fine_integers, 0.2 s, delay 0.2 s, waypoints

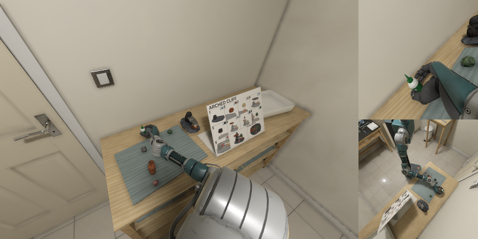R 612 -462 42, 92 10 -38, 11 -99 0, 33, tips 15 23 124, 24 71 125, 6 70 125, -10 40 66, -22 39 60. Base. Head -57 41. Camera 98 -76 672, 41 -63 -66, -84 -54 0
61242,-46152,4222,-25545,-1433,-17167,3277,1527,2257,12416,2375,7073,12545,640,6995,12489,-980,4011,6631,-2159,3922,5991,0,0,0,-9999,7201

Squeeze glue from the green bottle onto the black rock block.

61222,-46164,4237,-25565,-1483,-17175,2604,1527,2497,12416,2375,6567,12546,640,6595,12493,-989,4009,6573,-2144,3915,5897,11,-17,-2,-9978,7199
